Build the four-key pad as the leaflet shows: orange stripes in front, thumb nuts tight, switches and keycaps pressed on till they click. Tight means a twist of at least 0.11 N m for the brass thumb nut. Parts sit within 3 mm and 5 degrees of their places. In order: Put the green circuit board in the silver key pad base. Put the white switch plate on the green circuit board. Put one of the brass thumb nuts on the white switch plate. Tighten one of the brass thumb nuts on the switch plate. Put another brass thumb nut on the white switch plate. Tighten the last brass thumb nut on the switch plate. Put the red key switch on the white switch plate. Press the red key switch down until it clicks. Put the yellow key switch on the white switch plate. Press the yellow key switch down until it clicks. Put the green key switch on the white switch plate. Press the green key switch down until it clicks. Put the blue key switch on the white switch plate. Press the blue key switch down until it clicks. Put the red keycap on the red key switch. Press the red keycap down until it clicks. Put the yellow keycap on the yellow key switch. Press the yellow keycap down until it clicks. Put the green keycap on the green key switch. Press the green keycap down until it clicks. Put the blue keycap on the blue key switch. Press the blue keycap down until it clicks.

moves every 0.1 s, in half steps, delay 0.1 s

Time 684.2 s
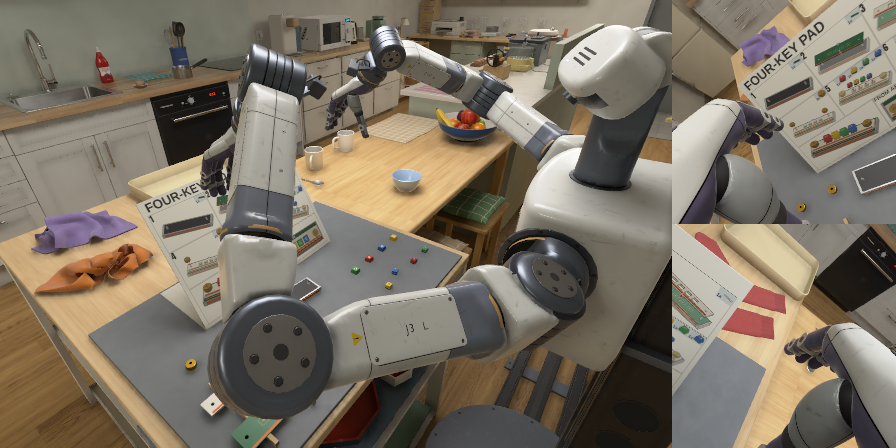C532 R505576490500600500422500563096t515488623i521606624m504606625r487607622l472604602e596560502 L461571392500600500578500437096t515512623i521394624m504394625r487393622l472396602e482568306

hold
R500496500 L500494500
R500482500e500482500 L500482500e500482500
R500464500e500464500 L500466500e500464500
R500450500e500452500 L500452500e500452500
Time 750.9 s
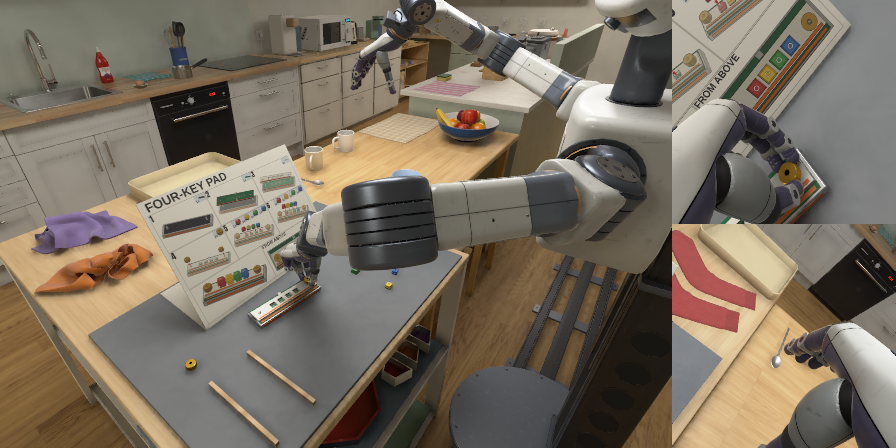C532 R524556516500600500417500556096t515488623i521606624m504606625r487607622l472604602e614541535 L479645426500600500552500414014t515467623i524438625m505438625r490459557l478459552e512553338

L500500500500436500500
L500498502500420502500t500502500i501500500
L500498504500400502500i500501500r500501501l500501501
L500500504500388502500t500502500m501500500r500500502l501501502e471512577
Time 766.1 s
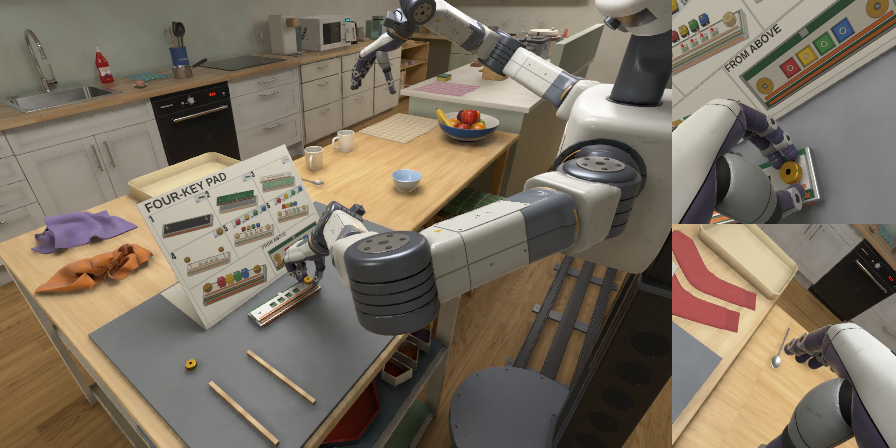C532 R524556516500600500417500556096t515488623i521606624m504606625r487607622l472604602e614540535 L479645425501600500587499451021t515471624i524434625m507434625r491459558l478460553e512570335

L502500504498398502500r499500504l501500505e470514585
L502500502498434500500t500502501
L500498502498474500500l500500503
Lr500500502l500500502
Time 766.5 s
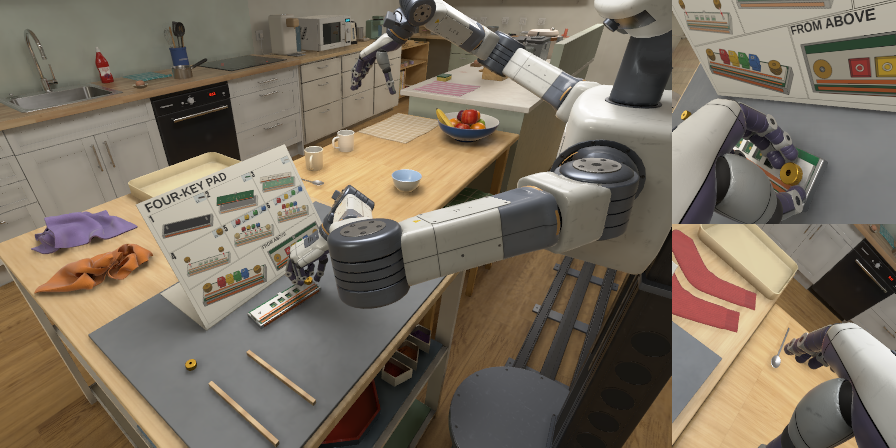C532 R524557516500600500418500557096t515488623i521606624m504606625r487607622l472604602e614541535 L479645426500600501599500514023t515472624i524434625m507434625r490459562l479461557e507574349

Lt500495500i500503500m500504500r500501504l500500502
hold
Lt500495500i500503501m500504501
Lt500496500i500504500m500504500
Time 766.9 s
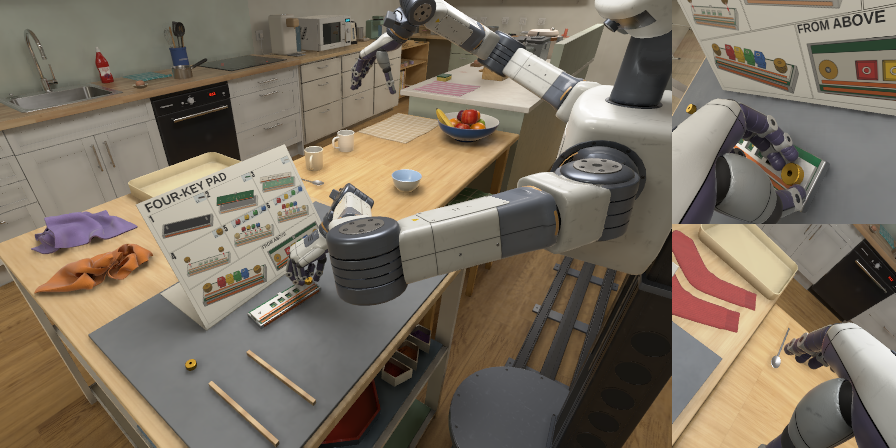C532 R524556516500600500417500556096t515488623i521606624m504606625r487607622l472604602e614541535 L479645426500600500599500516018t515470624i524436625m507437625r490460566l478461559e507574349

Lt500501500i500504500m499500500
Lt500494498i500502499m499503498r500500499l500500499
Lt501489496i499503498m499505497r500500497l501500497
Lt501488497m500505498
L500500500500508500500t501487496i499504498m500506498r500500497
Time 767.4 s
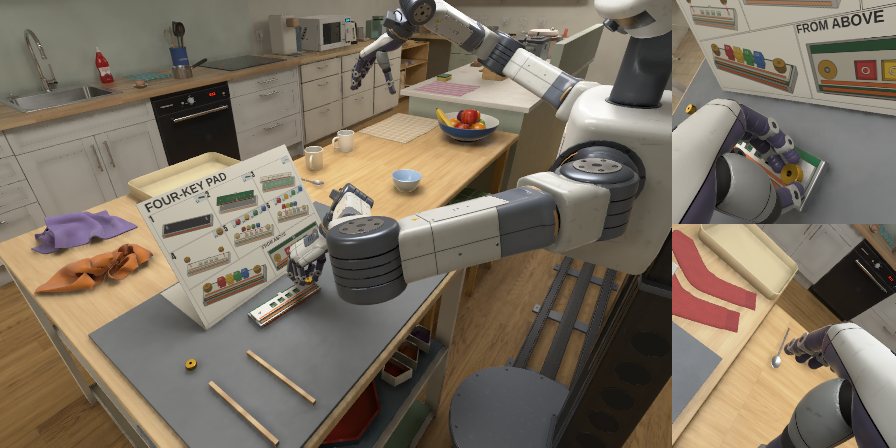C532 R524556516500600500417500556096t515488623i521606624m504606625r487607622l472604602e614541535 L479645426500600500599500516014t515467624i524438625m506438625r490460565l478461559e507574350

L500500498500546500500t501487496i499505499r500500497l501500497
L500500498500586500500i499506499m500507498
L498500496500610500500r500500497e530478417
L498500498502612500500t500485495i499507498m500507497r500499497l500500498
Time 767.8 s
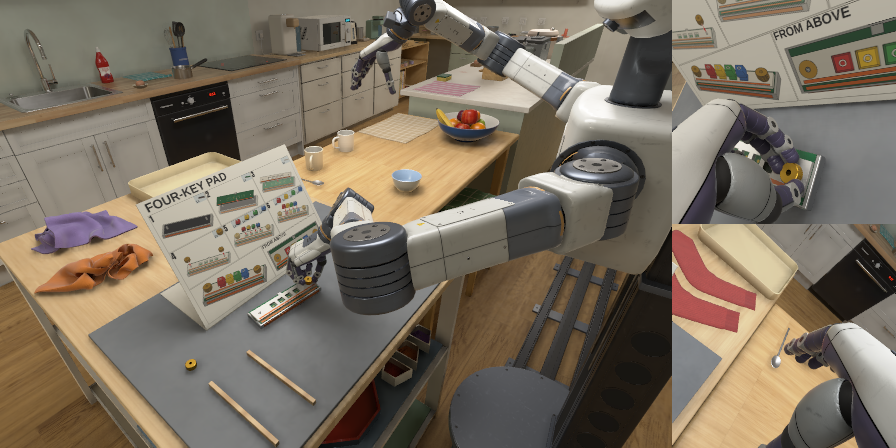C532 R524556516500600500417500556096t515488623i521606624m504606625r487607622l472604602e614541535 L479645426500600499599500487012t516466624i523438625m506439625r490460561l479461555e509573342

L500500498502598500500t499483494i499509497m500507497l500500498e522474452
L500500498502580500500t499482493m500508496r500499497l500499498
L500500500500570498500t498482493l500499498
L500500500502552500500r500499498
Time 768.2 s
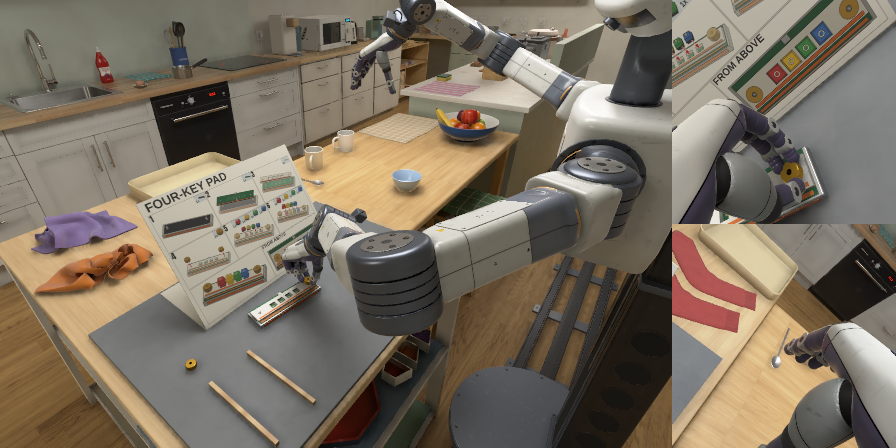C532 R524556516500600500417500556096t515488623i521606624m504606625r487607622l472604602e614540535 L479645425500600499568500426012t517465624i524438625m506440625r490459558l479460553e514568332

L500500500502526500500t497485495m500508497l500499499
Lt497489496i499507498m500505498r500499499
Lt497487495i498508497m500506497r500499499l500499499
Lt497485494i498509497m500507497
